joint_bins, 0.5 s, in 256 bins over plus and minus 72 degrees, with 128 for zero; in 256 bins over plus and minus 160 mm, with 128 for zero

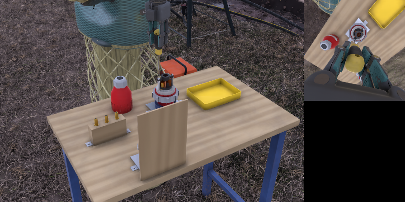R joints 128 51 64 119 -67 -83 -50, 612 -200 328, -1 1 -100, 93 36 0, 31. Torso joints 728. Base. Camera 1723 -943 913, -71 45 -54, 55 84 -2

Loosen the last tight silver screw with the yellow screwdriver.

137 126 117 129 131 135 225 49 129 128 128 128
